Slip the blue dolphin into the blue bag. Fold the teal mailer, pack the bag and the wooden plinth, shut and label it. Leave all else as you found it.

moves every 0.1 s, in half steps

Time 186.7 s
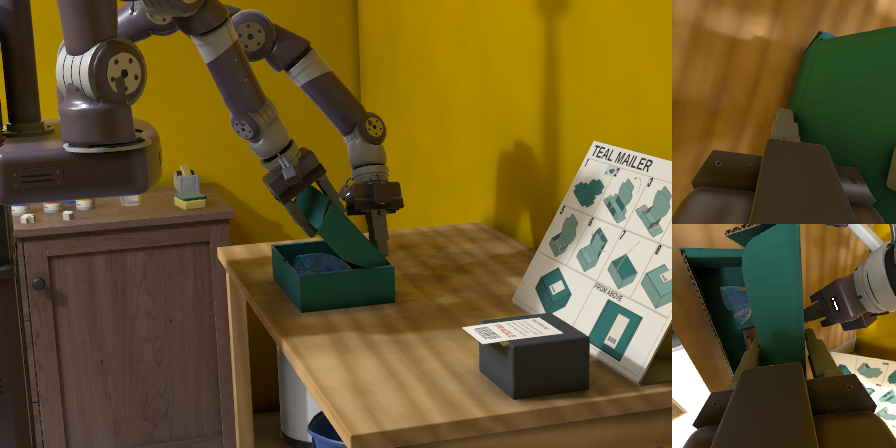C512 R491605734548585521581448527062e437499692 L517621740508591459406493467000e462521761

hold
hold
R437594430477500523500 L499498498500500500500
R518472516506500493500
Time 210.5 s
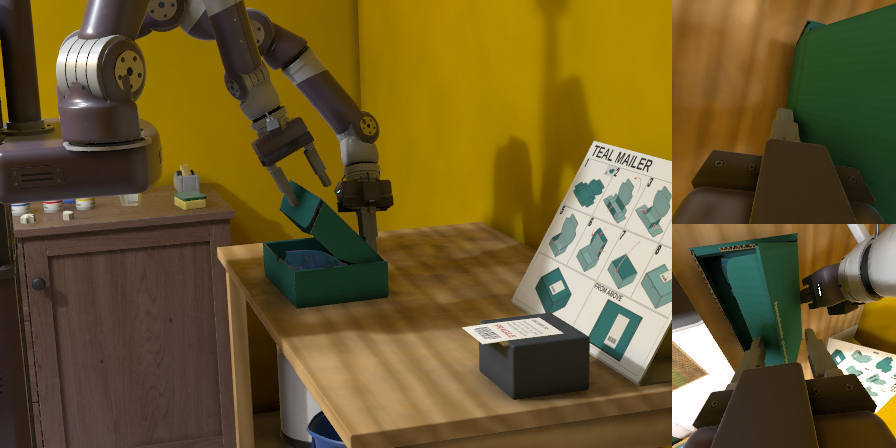C512 R486593742544590499586458530058e443479713 L512622748505591458404494474000e460521767

R491540495
R487542494
R487542494
R487542494
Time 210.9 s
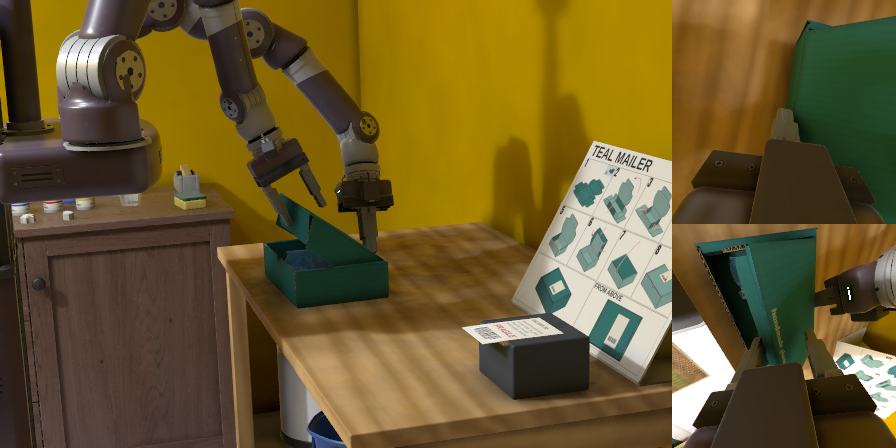C512 R483602741544590499586458530058e443486716 L512622748505591458404494474000e460521767

R487542494
R489538495
R492532498500500500500
R493530496
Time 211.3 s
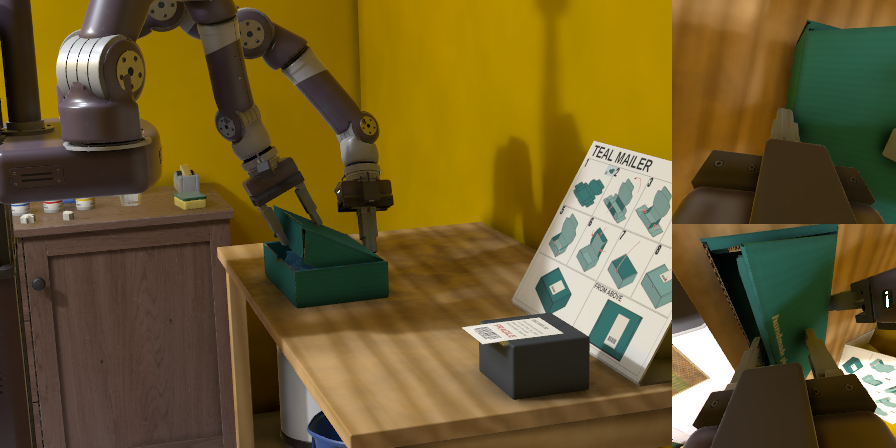C512 R481610741544590499586458530059e443493718 L512622748505591458404494474000e460520767

R495524496
hold
hold
hold
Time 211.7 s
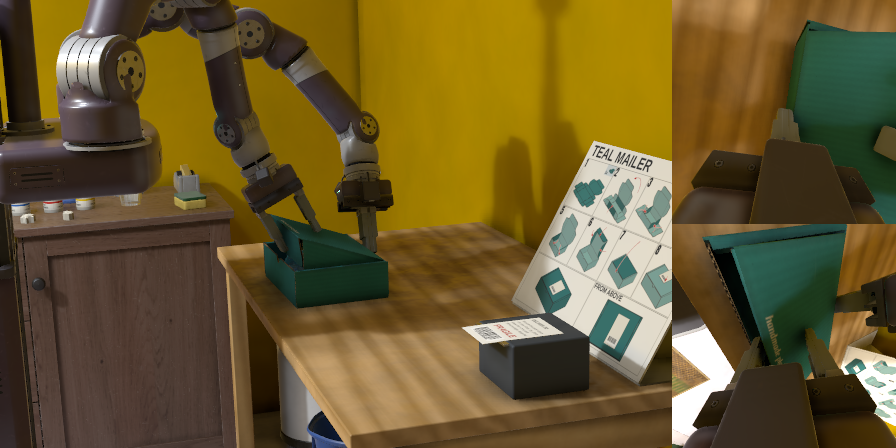C512 R481612740545590499586458530059e443496719 L512622748505591458404494474000e460520767

R495502495498502508503
R489502495496502513513
R487500494496502515500
R487498494496502515517
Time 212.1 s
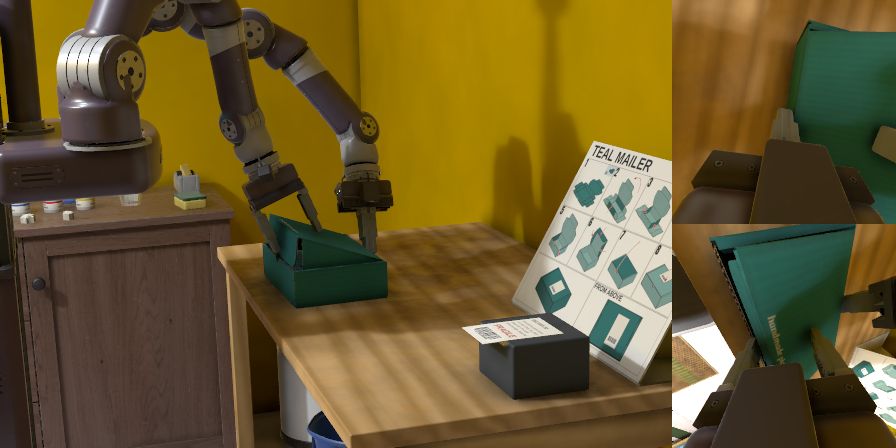C512 R479612740537593496589466529087e445494720 L512622748505591458404494474000e460521767

R486500492496502515500
R487502494496502513500
R489516495499502510500
R491530495
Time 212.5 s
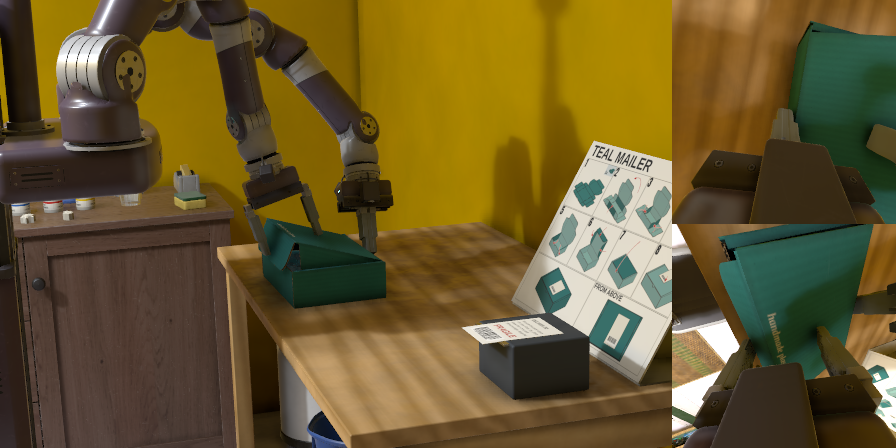C512 R476615739529596494592474528090e447493722 L512622748505591458404494474000e460520767

R495532495
R497528495
R499524496
R499520498
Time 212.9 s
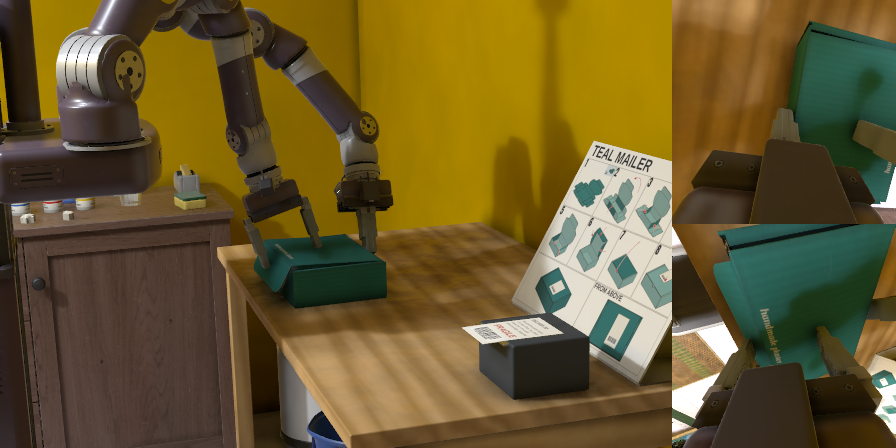C512 R476620739529595495592473528090e448499723 L512622748505591458404494474000e460521767

R499514498
hold
R499512496 L500500500
hold
